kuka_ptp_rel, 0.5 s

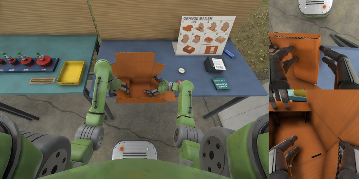R joints 16 -20 60 43 91 -94 15, 530 -100 820, 37 80 -47, 93 -33 18, 92, tips 18 -53 147, 18 55 146, -18 54 147, -18 -50 147. L joints -7 -17 55 77 68 -146 -20, 454 107 853, 4 -17 -99, 0 99 -17, 66, tips 19 22 147, 18 -60 142, -18 -59 142, -18 32 147. Torso joints 685. Base. Head 0 60. Camera 88 1 1516, 50 0 -86, 0 -100 0

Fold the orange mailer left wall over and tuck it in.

R: PTP_REL {A1 0.48, A2 -0.28, A3 1.25, A4 0.05, A5 1.16, A6 -1.18, A7 2.33}
R: GRIP(82.9)
R: SET_index({index_x 0.0, index_y -1.8, index_z 0.0})
R: SET_middle({middle_x 0.0, middle_y 1.2, middle_z 0.0})
R: SET_ring({ring_x 0.0, ring_y -1.8, ring_z -0.9})
L: PTP_REL {A1 4.29, A2 -3.31, A3 5.70, A4 1.32, A5 8.99, A6 -1.25, A7 -1.39}
L: GRIP(46.3)
L: SET_thumb({thumb_x 0.0, thumb_y -2.9, thumb_z -1.4})
L: SET_index({index_x 0.0, index_y 3.7, index_z 0.7})
L: SET_middle({middle_x 0.0, middle_y 4.5, middle_z 0.7})
L: SET_ring({ring_x 0.0, ring_y -6.2, ring_z -1.0})
SET_torso({t1 1.1})
SET_base({forward 0.2, left 0.1, turn_left -0.04})
